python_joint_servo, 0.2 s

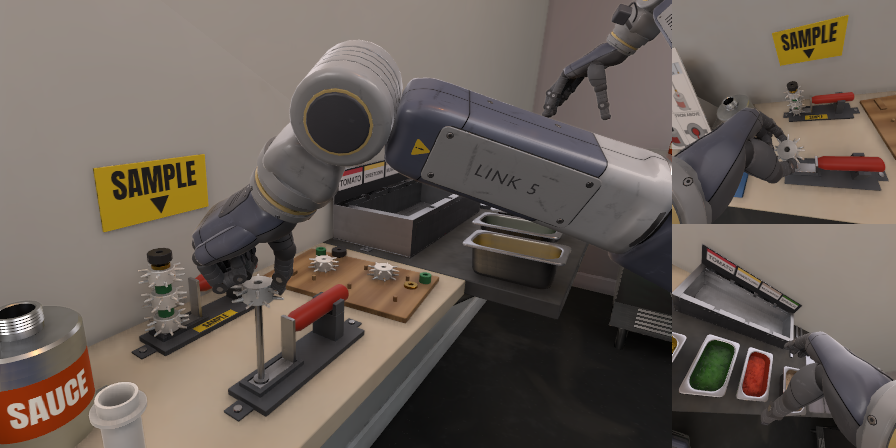R joints -62 89 51 102 -74 -99 -32, 485 -94 1098, 0 0 -100, 100 0 0, 96, tips 15 -12 123, 21 106 124, 4 106 125, -13 107 122, -28 104 102. L joints 87 70 -50 56 71 -72 2, 434 680 939, 23 -30 -93, -77 -64 1, 16, tips 15 -26 124, 15 -70 125, 6 -44 66, -10 -42 59, -21 -41 54. Torso joints 521. Base. Camera 60 867 1133, 75 -58 -30, -61 -79 2
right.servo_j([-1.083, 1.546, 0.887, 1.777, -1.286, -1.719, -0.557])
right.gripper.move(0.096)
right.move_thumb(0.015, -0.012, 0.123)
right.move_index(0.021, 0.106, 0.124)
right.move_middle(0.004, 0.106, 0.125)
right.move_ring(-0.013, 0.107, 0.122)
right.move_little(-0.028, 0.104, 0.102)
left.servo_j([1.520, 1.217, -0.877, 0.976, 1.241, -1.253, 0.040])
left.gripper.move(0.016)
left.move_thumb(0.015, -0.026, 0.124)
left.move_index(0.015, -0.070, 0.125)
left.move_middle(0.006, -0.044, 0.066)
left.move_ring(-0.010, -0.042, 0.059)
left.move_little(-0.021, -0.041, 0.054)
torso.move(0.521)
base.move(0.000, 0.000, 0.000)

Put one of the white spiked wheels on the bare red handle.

right.servo_j([-1.082, 1.548, 0.885, 1.776, -1.288, -1.721, -0.557])
left.servo_j([1.529, 1.195, -0.904, 0.975, 1.248, -1.221, 0.027])
left.gripper.move(0.001)
left.move_thumb(0.016, -0.032, 0.123)
left.move_index(0.016, -0.064, 0.124)
left.move_ring(-0.010, -0.041, 0.060)
torso.move(0.520)
